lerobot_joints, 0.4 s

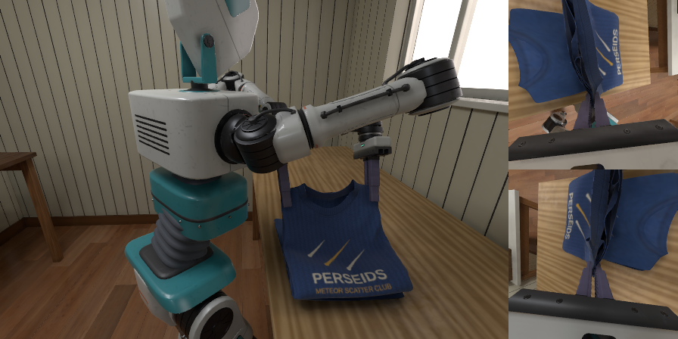R joints 119 44 -125 96 -72 99 -96, 410 -337 179, -30 -30 -90, 58 69 -42, 7. L joints 107 -4 -98 109 -72 51 69, 213 -179 174, -20 -38 -91, -59 -69 42, 7. Torso joints 362. Base. Camera -287 -567 507, 65 67 -35, 72 -69 0
{"right_j1.pos": 118.5, "right_j2.pos": 43.6, "right_j3.pos": -125.3, "right_j4.pos": 95.8, "right_j5.pos": -71.6, "right_j6.pos": 99.4, "right_j7.pos": -96.3, "right_grip.pos": 6, "left_j1.pos": 107.4, "left_j2.pos": -3.9, "left_j3.pos": -97.9, "left_j4.pos": 108.7, "left_j5.pos": -71.7, "left_j6.pos": 51.3, "left_j7.pos": 68.7, "left_grip.pos": 5, "t1.pos": 361.8, "forward.pos": 0.0, "left.pos": 0.0, "turn_left.pos": 0.0}

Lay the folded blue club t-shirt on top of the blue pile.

{"right_j1.pos": 111.2, "right_j2.pos": 34.5, "right_j3.pos": -125.0, "right_j4.pos": 87.3, "right_j5.pos": -71.6, "right_j6.pos": 98.0, "right_j7.pos": -95.4, "right_grip.pos": 5, "left_j1.pos": 100.9, "left_j2.pos": 4.0, "left_j3.pos": -102.5, "left_j4.pos": 111.5, "left_j5.pos": -74.7, "left_j6.pos": 47.0, "left_j7.pos": 62.0, "left_grip.pos": 4, "t1.pos": 361.7, "forward.pos": 0.0, "left.pos": 0.0, "turn_left.pos": 0.0}
